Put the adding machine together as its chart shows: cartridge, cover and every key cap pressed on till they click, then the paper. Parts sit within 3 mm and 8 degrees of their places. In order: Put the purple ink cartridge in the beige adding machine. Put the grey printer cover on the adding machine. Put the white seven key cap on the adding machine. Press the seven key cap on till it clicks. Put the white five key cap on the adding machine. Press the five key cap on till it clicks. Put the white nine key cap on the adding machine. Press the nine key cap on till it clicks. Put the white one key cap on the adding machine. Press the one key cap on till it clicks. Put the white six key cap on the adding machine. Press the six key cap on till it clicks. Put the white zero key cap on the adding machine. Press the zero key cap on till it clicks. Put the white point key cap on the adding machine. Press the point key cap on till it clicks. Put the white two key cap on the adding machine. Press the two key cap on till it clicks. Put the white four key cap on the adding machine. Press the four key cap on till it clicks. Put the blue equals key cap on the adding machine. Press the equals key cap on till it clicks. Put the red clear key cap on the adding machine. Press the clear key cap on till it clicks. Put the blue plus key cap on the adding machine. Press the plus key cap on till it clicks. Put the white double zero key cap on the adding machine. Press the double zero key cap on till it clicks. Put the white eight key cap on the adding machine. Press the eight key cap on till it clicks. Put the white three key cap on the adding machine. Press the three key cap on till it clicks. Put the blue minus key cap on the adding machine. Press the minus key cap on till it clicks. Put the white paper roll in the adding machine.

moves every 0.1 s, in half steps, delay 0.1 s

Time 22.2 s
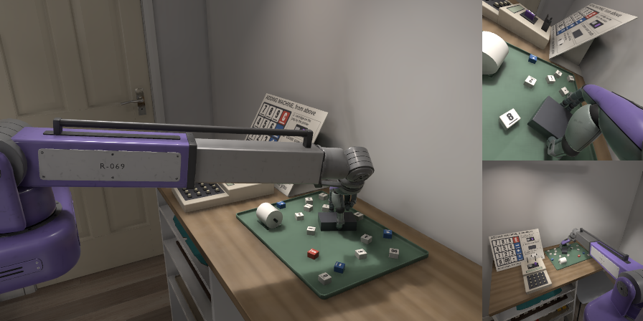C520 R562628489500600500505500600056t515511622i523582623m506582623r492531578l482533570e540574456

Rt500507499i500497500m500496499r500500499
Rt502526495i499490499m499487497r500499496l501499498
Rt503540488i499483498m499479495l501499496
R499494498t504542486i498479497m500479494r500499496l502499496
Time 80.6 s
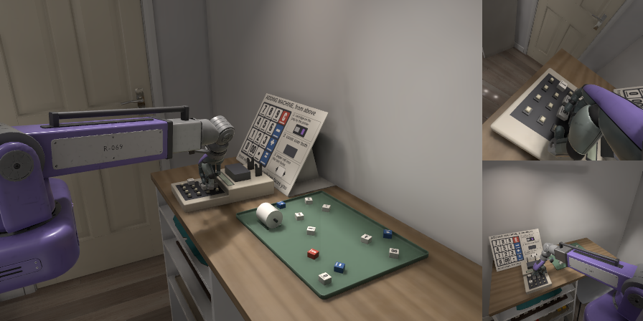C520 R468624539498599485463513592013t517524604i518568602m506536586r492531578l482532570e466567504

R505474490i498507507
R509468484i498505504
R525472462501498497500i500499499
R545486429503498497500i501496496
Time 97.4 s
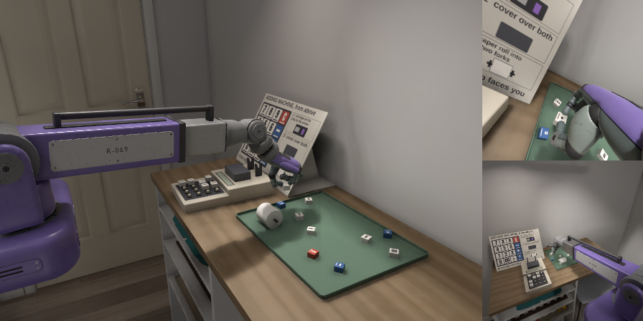C520 R524617520496599512594500534000t518532604i519562605m507533571r492528566l483531557e481565487

R384498526506424504500
R382498526506424504500
R384498526504424505500
R385498528504422505500
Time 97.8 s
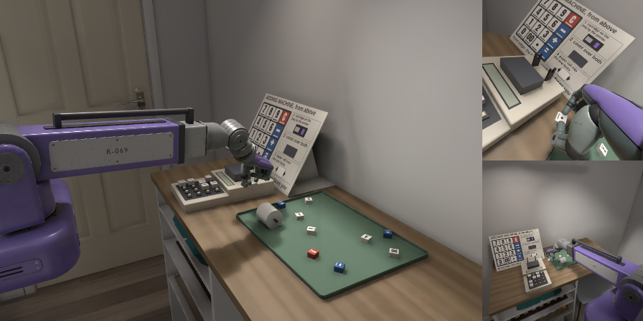C520 R497617526488599508558500581000t518532604i519562605m507532570r492529564l483531557e470565482

R383500528505422507500
R383500528503422508500
R383498528503422508500
R383498528502424506500
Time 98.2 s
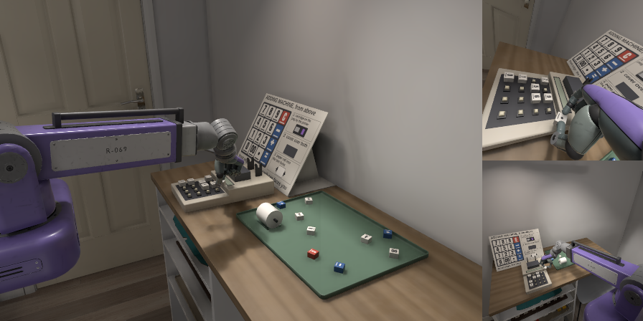C520 R472617532483598501507500600000t518532604i519562605m507532570r492529564l483531557e465565486

R383500528500424506500
R398506523500432506500
R424516518500450506500
R453518510499470504500
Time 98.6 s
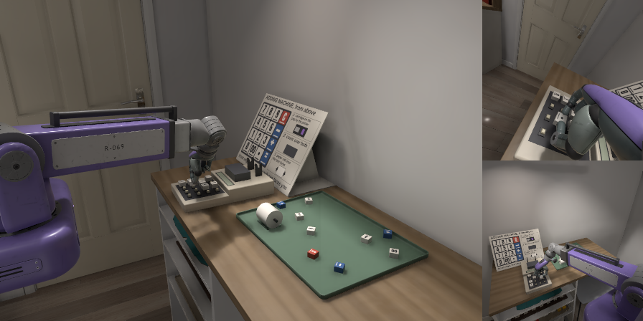C520 R455618536482598494468500595000t518532604i519562605m507532570r492529564l483531557e459566496

R480510503499486504500
hold
hold
hold
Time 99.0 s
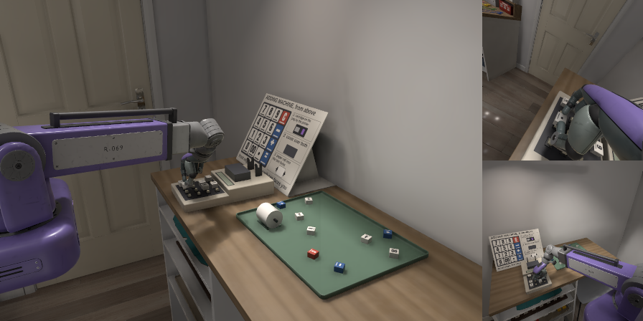C520 R452620536481598492462500593000t518532604i519562605m507532570r492529564l483531557e459568498

R502506499
R502512499
R501514497
R501512497
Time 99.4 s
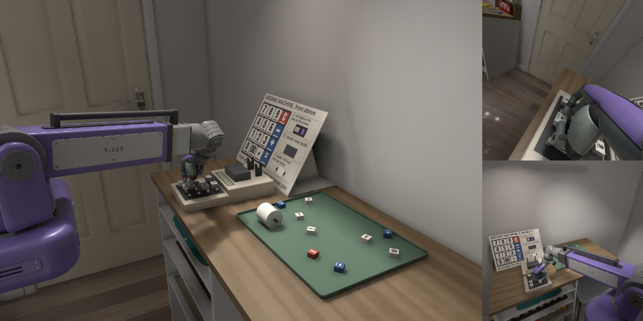C520 R452622537480598492462500593000t518532604i519562605m507532570r492529564l483531557e459570498

R501508497502500499500
R501506497
R501504497
R502504499
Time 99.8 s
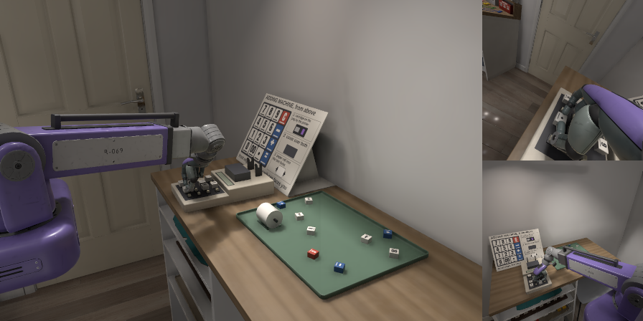C520 R453624537480598493462499593000t518532604i519562605m507532570r492529564l483531557e459571498

hold
R499500498
hold
hold
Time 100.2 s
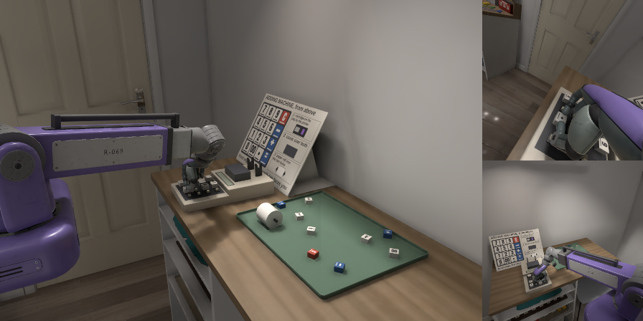C520 R453624537480598493462499593000t518532604i519562605m507532570r492529564l483531557e459571498

Rt499502499i500496498
R501498497t500501499i500499499r500500499
R501496497t500499500i500501500r501500500l501500500
R499494498r499500500l499500500
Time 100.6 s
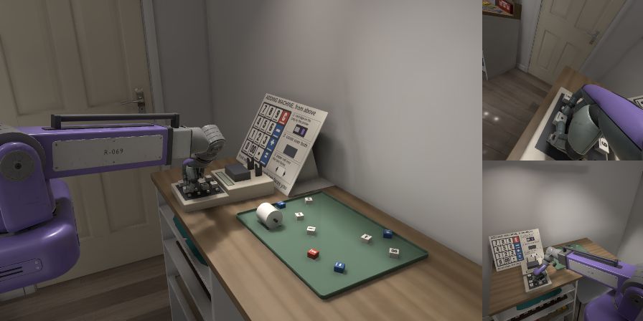C520 R453624537480598493462499593000t518532604i519562604m507532570r493529565l483531557e459571498

R499492498t500498500i500501500r499500500l499500500
R501488497498500501500t500497500i500504501m500501506r499500503l500500502
R503488490492498496500t499494501i499507501m500501511l501499506
R507488483485498493500t499493502i499508501m500502511r500502509l500500510
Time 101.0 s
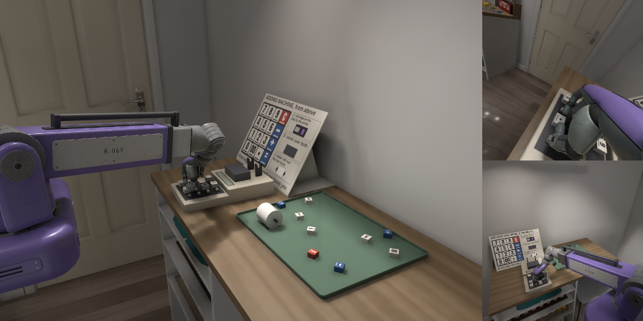C520 R453622536481598490462502593006t518528604i518566605m507533575r492529567l482531559e459569498

R507492478480496492500t499496500i499505500m500503510l500500506
R507498478481496494500r500500505
R504516486488496496500m500502504r500501503l500501502
R502530493m500501502r500501503l500502506
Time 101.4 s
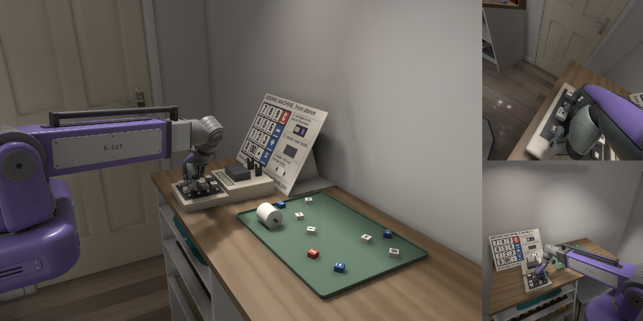C520 R454623532486597479460514591014t517524604i518570605m507536585r492530575l482531565e459567501

R501524497
Ri499503503r500501502l500501504
Ri498504505
R502514493i498505506m500500501
Ri498506507
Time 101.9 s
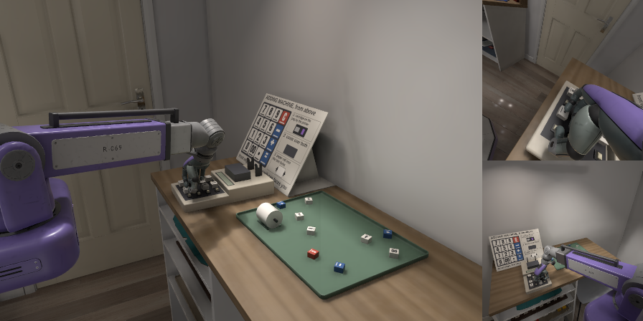C520 R454624533486597479460514591013t517524604i518568601m507536586r492532578l482532570e459569501

R502504493
R502486493i498507508
R507474491497504499500i498508507
R514468491499510498500i498506504
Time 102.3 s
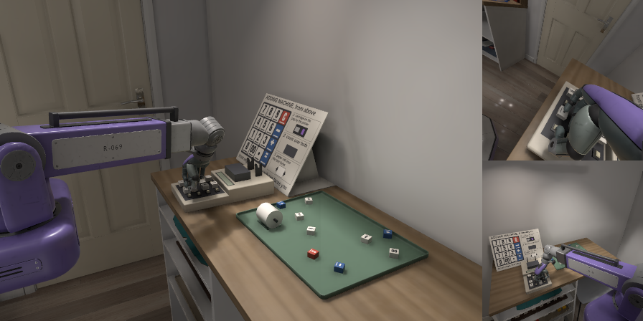C520 R455621532486597479461515591016t517524604i516574608m507536587r492532579l482532570e459566500

R538474482503524497500i500499499
R572486469506544494500i501496496
R597494458507558491500i501496496
R610498451507568489500
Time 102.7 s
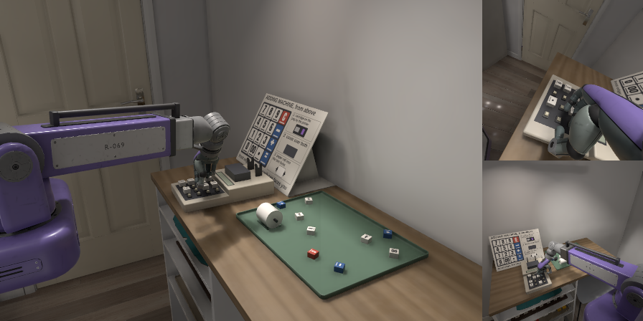C520 R468618527485598486488512598015t517524604i517572606m507536587r492532579l482532570e464563490

R616498451504572488500
R616498451504572486500
R616498451501572485500
R614500450499572484500
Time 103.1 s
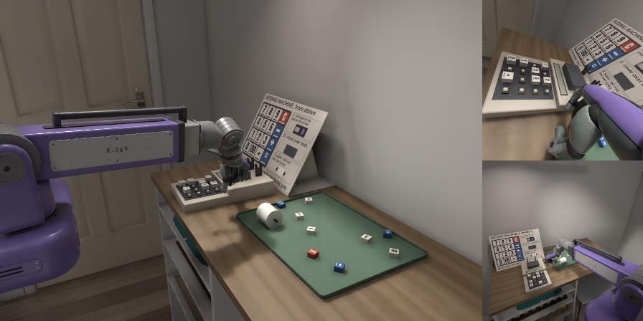C520 R492618517488599495539509592014t517524604i517572605m507536587r492532579l482532570e470563479

R614500452498572482500
R615498454496572482500
R615498454495572485500
R617500453493572486500
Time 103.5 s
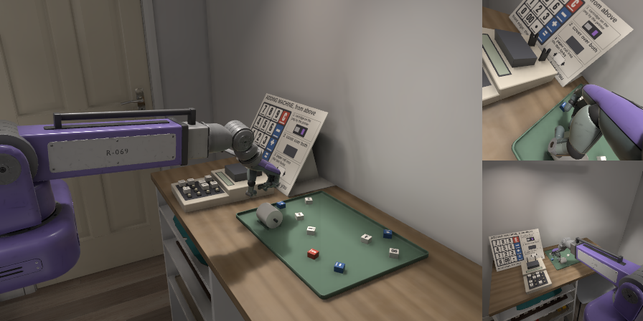C520 R517618508496600497580505560014t517524604i517572605m507536587r492532579l482532570e477564477

R608514458491566486500
R595536463490560489500
R569550472492544490500
R537552485495522493500
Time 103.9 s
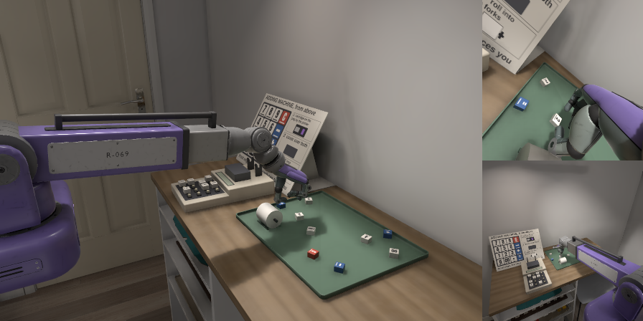C520 R536625500500600493597501523014t517524604i517572605m507536587r492532579l482532570e488570481

R511540494497508497500
hold
R499504498
hold
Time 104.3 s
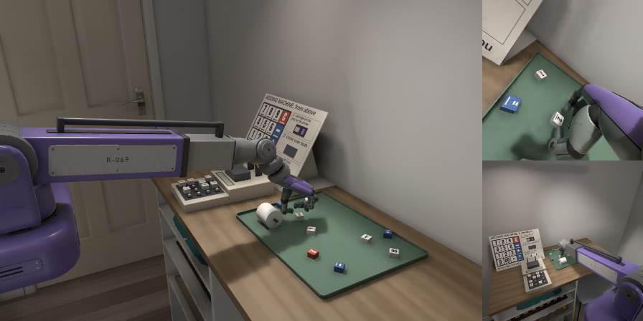C520 R538630500501600491598501519014t517524604i517572605m507536587r492532579l482532570e489575482

hold
R500508500i500498500
R502518499t500503500i500495500
R502516499i501495500
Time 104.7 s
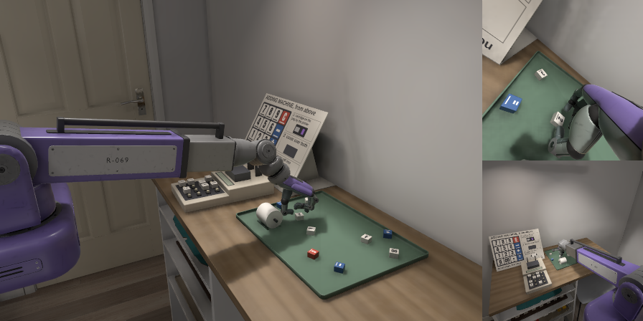C520 R538632500501600491598500519013t517525604i517570605m507536587r492532579l482532570e489576483

Rt501504500i501495500
Ri501495499
Rt500503499i500495499
Rt500503500i501495499
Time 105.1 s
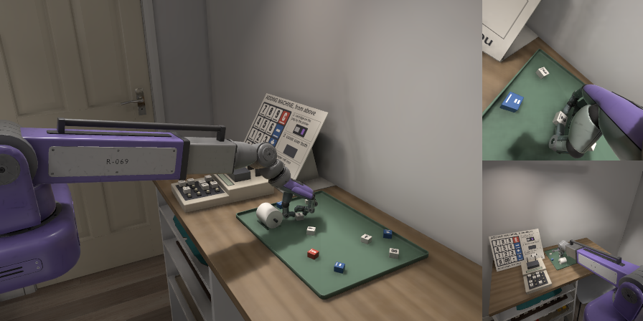C520 R538633500501600491598500519005t518529604i518563605m507536587r492532579l482532570e490577483

Rt500503500i501495499
Rt500500499i500499499m500500499r500499499
Rt500502498i500497498m500499496r500499496l501499497
Rm500498496l501499496
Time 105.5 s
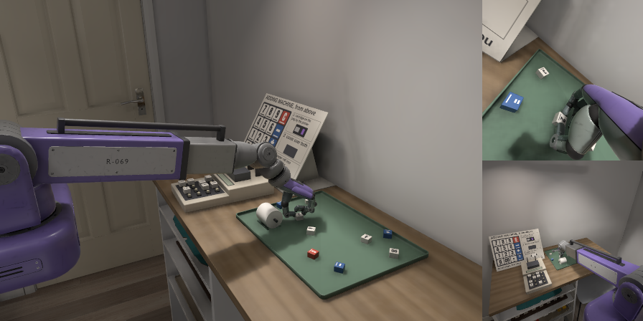C520 R538633500501600491598500519004t518530604i518562604m507536586r492531578l482532570e490577483

R499496498t501504498i501496498m500498496r500499496
R499490498m500498496r500499496l501499496
R496482499502498499500i501495499m500498496r500499496l501499496
R480470509502488499500t499503498i500495498m500499496r500499496
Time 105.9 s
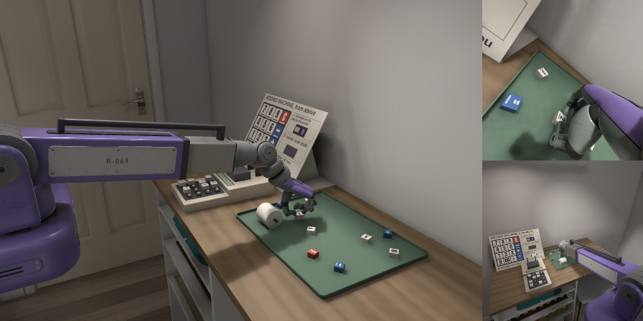C520 R538630500502600492598500521000t519532603i519561605m507533580r492530572l483531564e489576483

R459456523503474501500t499504498i501494497m500499496r500499496l501500497
R427438540505456502500m500499496r500499496l501500497
R400426554507440502500t499503498m500499496r500499496l501500497
R386438561508430504500m500499496r500499496l501500497
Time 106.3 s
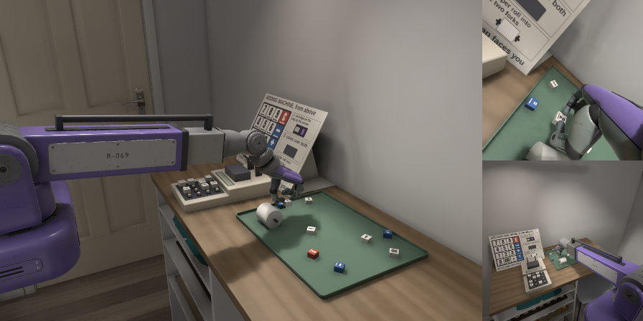C520 R524620508503600495588500547000t519533604i519562605m507532575r492529569l483530560e479566481

R384458564506426506500m500500496r500500496
R387480565506428506500
R387492565507428508500m500500497r500500497l500501499
R385498565508426510500
